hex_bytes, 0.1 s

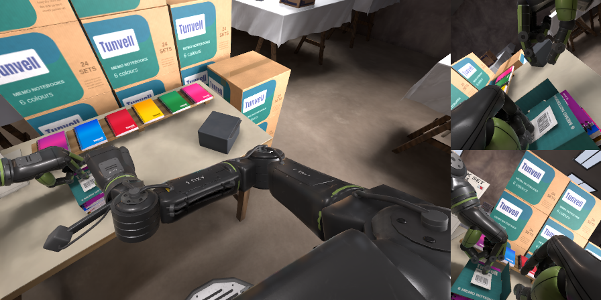R -285 384 270, -47 78 42, -43 -61 67, 6, tips 15 32 124, 16 62 126, 6 44 74, -10 40 66, -21 39 59. L -382 448 298, 25 94 24, -67 35 -66, 0, tips 21 -44 80, 17 -48 125, 6 -44 74, -10 -40 66, -22 -39 60. Base. Camera 1322, 0 75 66, 100 0 0

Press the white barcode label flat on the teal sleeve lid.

70783C7D9800800800F038008008008008008008008008008008008008008008008027FB801800800800FFF800800800800800800800800800800800800800800800800800800
